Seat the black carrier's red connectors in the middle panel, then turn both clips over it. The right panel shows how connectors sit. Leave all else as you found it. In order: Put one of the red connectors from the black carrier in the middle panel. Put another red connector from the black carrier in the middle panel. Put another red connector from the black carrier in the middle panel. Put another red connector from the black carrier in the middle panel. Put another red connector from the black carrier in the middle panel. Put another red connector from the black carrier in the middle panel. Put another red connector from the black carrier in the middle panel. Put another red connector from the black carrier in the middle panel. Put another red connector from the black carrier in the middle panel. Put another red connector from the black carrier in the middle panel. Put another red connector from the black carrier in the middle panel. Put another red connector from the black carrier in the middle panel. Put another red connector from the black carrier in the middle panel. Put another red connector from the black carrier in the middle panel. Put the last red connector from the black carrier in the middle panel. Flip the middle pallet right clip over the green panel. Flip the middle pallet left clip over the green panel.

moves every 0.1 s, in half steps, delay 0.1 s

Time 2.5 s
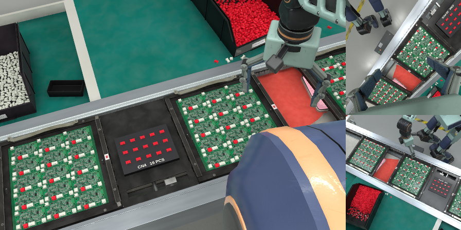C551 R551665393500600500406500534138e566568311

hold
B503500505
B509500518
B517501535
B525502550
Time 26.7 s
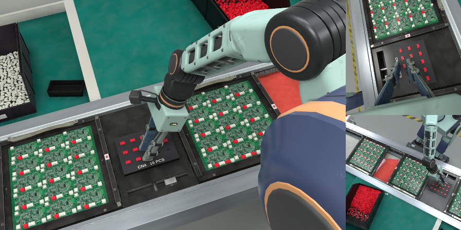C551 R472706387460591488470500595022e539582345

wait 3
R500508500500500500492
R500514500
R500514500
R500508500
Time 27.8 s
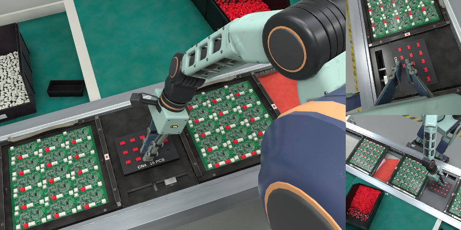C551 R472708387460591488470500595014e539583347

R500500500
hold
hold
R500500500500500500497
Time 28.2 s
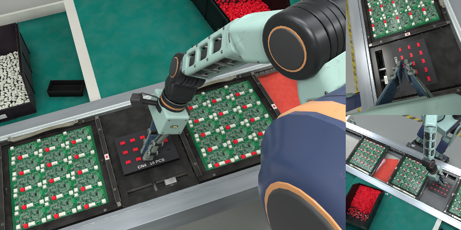C551 R472708387460591488470500595008e539583347

hold
hold
R500492500
R502486501
R511484501
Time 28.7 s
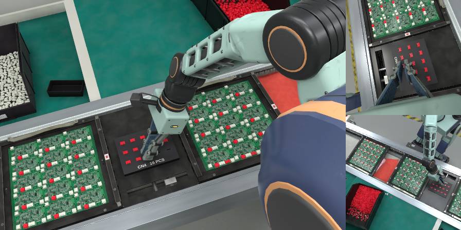C551 R472707387460591488470500595008e539582346

R524488502
R545488504
R566492504499500502500
R586496506498500504500
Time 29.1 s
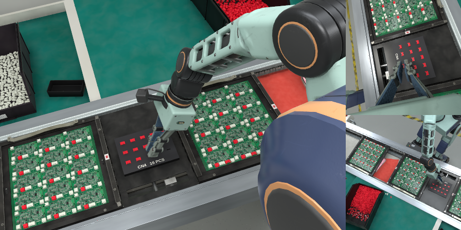C551 R479704388460591488470500595008e545579345

R596498507
R600500509498500504500
R598500508
R598500508499500502500
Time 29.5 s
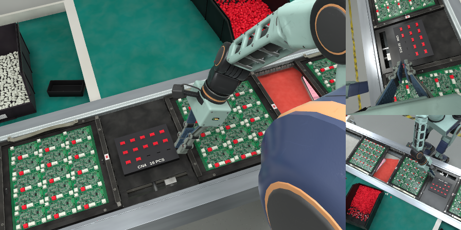C551 R500704389457589487471499596008e557575345

R598500508499498502500
R600502509496500503500
R601500507496500503500
R599500506
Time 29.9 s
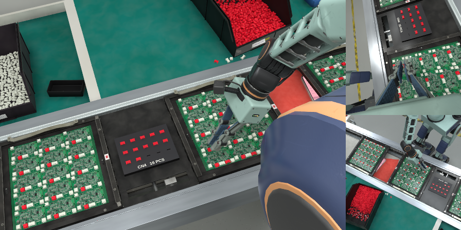C551 R522704390455588486471500596008e567574346

R601500507499500502500
R598502508498500504500
R598502508
R587504508499498502500
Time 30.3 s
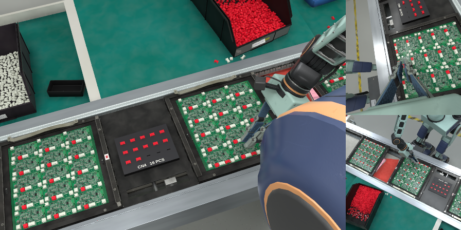C551 R544704392453587486471500596008e577574347

R572508505499498502500
R553514504
R535516503
R519514503
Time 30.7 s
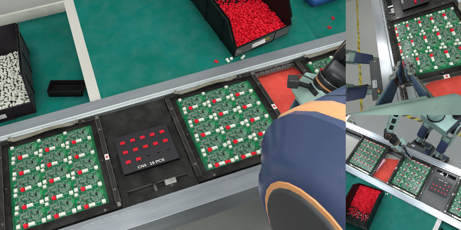C551 R558706392452586485470500595008e582577350

R509512500
R503508499
hold
hold
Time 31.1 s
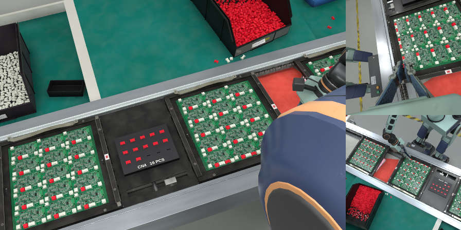C551 R560708393452586485470500595008e583578351

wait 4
R501500503
R500502504500502500500
R501506503
R500506500
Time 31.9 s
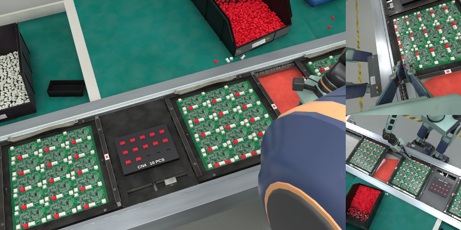C551 R560709393452587485471500596008e583578351

R500506500
hold
R499502502
R498502504
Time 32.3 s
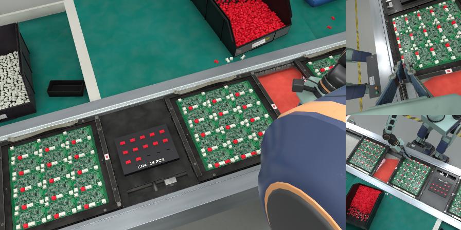C551 R560709393452587485471500596008e583579352

R497502505
R497502505
R499502502
R501502498
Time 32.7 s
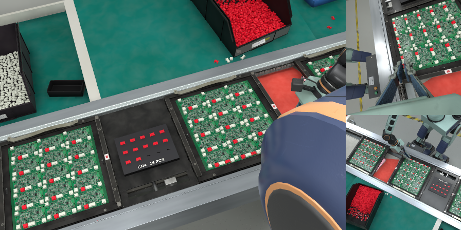C551 R559710394452587485470500596008e583579352

R501502494
R503502495
R504502497
R504502500
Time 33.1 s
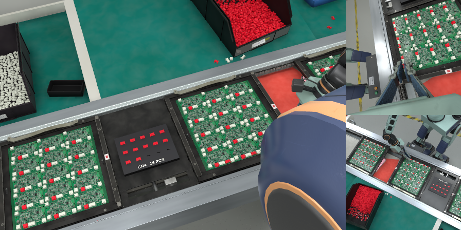C551 R560710393452587486471500596008e583579352

R504504502
R500504500
R498502499501500498500
hold
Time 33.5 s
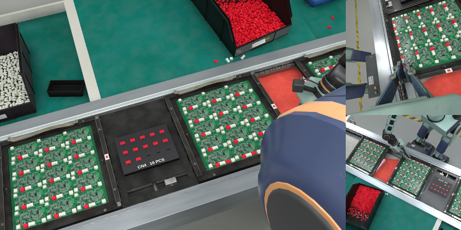C551 R560710394452587485471500596008e583579352

hold
hold
R498500499500500496500
R496500498503500490500
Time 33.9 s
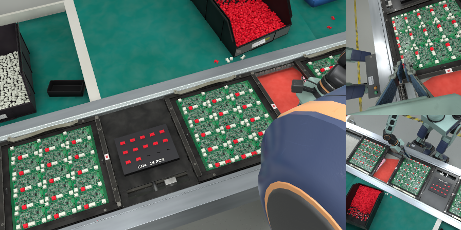C551 R560710393453587486471500596008e582578352

R496502498504500489500
R496502498502500492500
R498502499500500496500
hold
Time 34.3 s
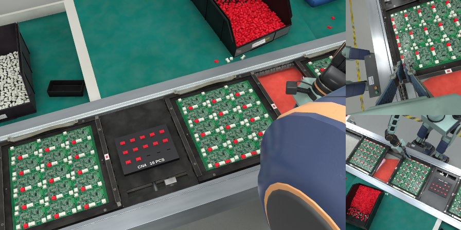C551 R559710393459590488471500596008e579577350

hold
R500500500
R500498500500500500510
hold
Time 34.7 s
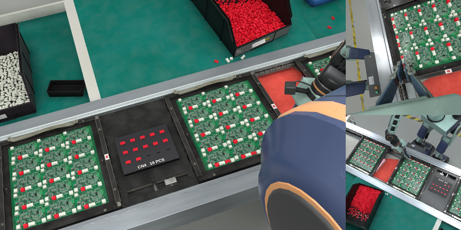C551 R559710393460591488471500596008e579577350

hold
hold
hold
R498498499
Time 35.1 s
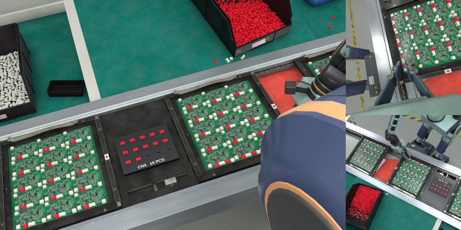C551 R559710393460591488471500596017e579576350

R500496500
R500496500
hold
hold
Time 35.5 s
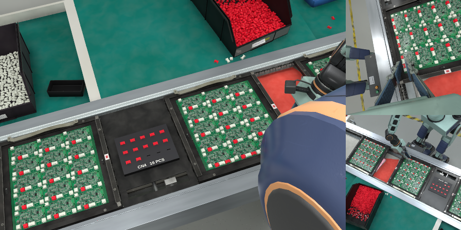C551 R559709393460591488471500596018e579576349

hold
R489488499500500500504
R477476496
R455472494
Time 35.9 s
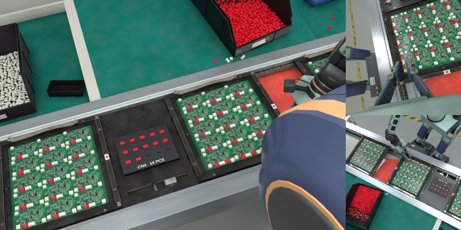C551 R557707393460591488471500596022e578575347

R435478494
R420488493
R412496491
R406500489
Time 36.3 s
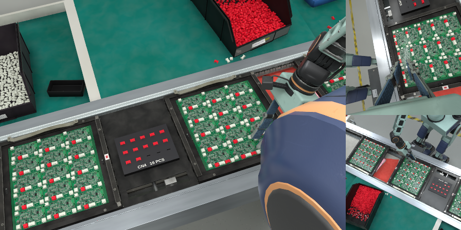C551 R540704392460591488471500596022e571573344

R406500489
R405500491
R405500491
R405500491500500500500
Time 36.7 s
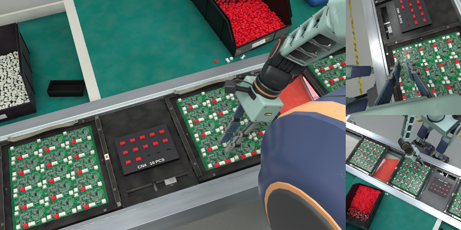C551 R520704390460591487471500596022e563573344

R405500491
R406500489
R406500489
R407500490
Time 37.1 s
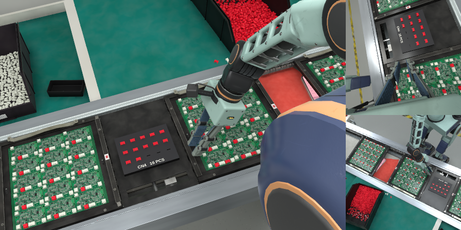C551 R499704388460591487470500596022e554575344

R403500490
R406498492
R409498491502500501500
R418500492
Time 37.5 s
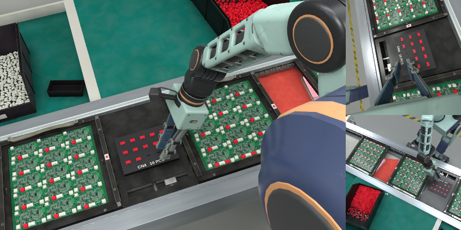C551 R478704386460591487470500595022e543579344

R431502492
R448504495
R465506497500500500500
R481506501
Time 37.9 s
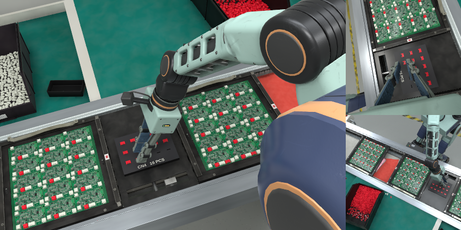C551 R466705385461591487470500595022e536582344

R493506501
R498504499
hold
hold
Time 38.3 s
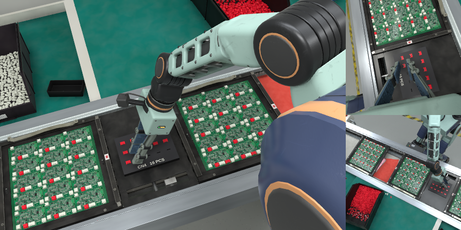C551 R465706385461591487470500595022e536583345

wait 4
R500508500500500500492
R500514500
R500514500
R501508498
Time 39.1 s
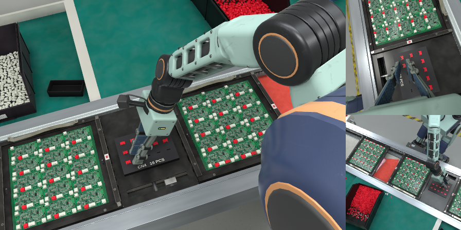C551 R465707385461591488470500595014e535584346

hold
hold
R500500500500500500493
hold
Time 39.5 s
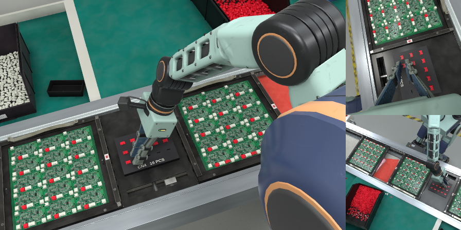C551 R465708385461591488470500595014e535584346

hold
hold
hold
R500500500500500500497
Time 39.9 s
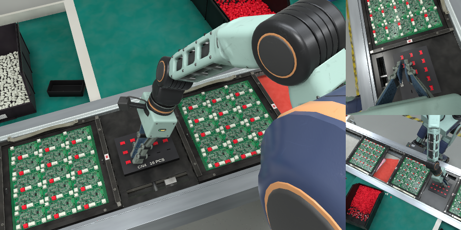C551 R465708385461591488470500595008e535584346

hold
hold
R500492500
R502484501
R511484501
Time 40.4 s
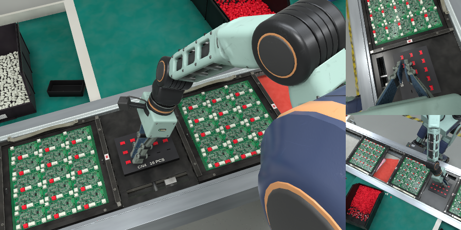C551 R465707385460591488470500595008e536583345

R523488504499500502500
R545490509
R566492513500500504500
R585494515499500506500
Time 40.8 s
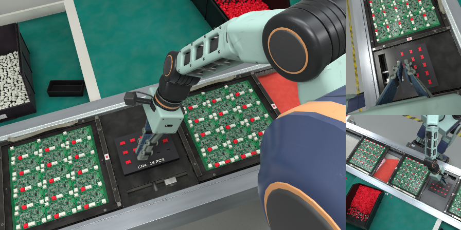C551 R473704386459591487470500595008e542580345

R595498518497500505500
R600500518498500504500
R600502518498500504500e546490507
R601500519498500504500
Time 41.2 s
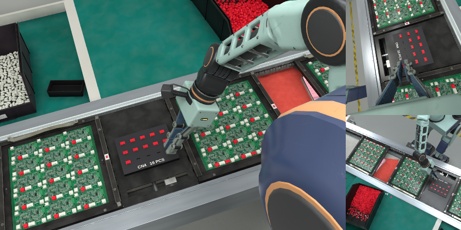C551 R493704390456589487470499596008e555577347

R596500516497500505500
R587504516
R575508513498500504500
R554514509
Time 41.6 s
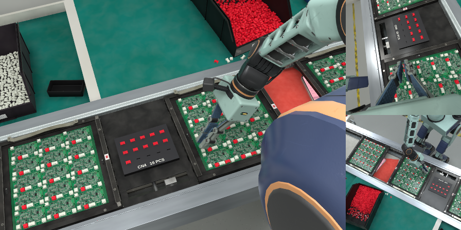C551 R513704393453587486471499596008e564576349

R537518507
R519516503
R508512502
R502506501
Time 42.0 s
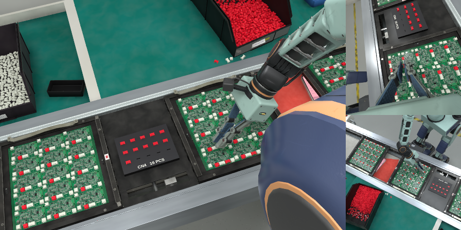C551 R520708394452586486471500596008e566578351

hold
hold
hold
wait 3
R500504500
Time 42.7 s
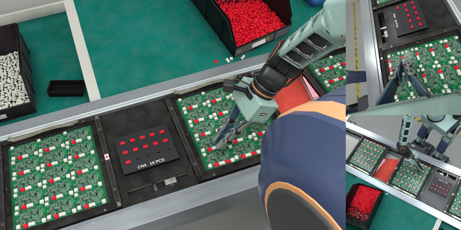C551 R520708394452587486471500596008e566578352

R499508502
R499508502
R500506500
R501504503
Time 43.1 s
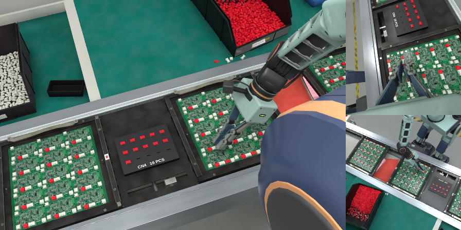C551 R520709394452587486471500596008e566579352

R500504504
R499504506
R499504506500500500500
R499502502
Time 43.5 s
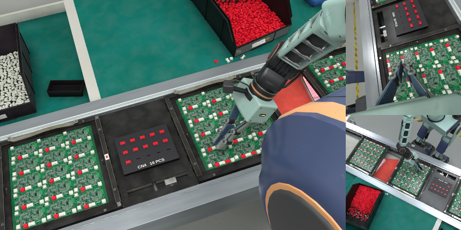C551 R520710395452586485470500596008e566580353

R500502500
R501502498
R502502496
R504502497
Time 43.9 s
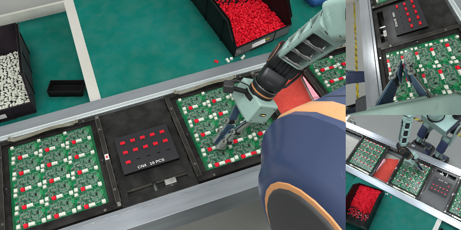C551 R521710395452586485471500596008e566579353

R504502502
hold
R501504503501500498500
hold
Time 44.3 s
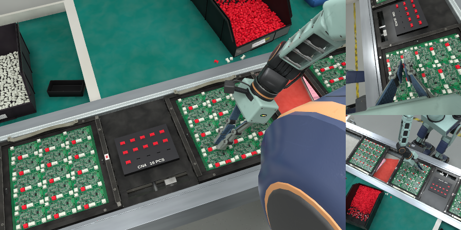C551 R521710395452587485470500596008e566580353

R500500500501500498500
hold
hold
R498500499501500494500
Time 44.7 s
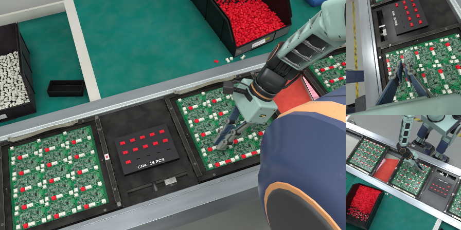C551 R521710395453587486470500596008e566579353

R496502498503500490500
R496502498503500490500
R496502498502500492500
hold
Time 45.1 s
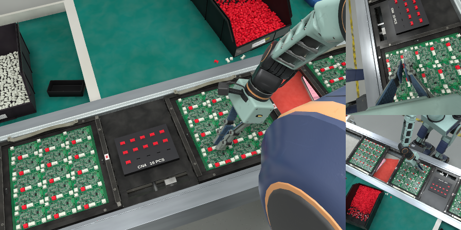C551 R520710394459590487471500596008e562578351

hold
R500502500500500500500
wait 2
R500500500
R500498500500500500510
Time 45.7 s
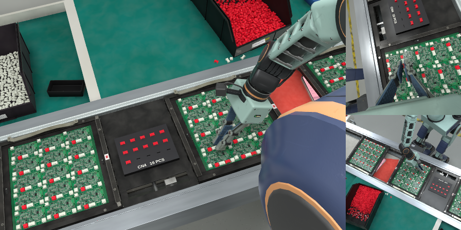C551 R520710394459591488471500596008e562578350

hold
hold
hold
hold
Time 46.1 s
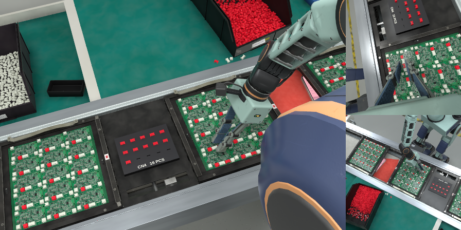C551 R520710394459591488471500596018e562578350

R500498500
R500496500
hold
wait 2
R489486499500500500504
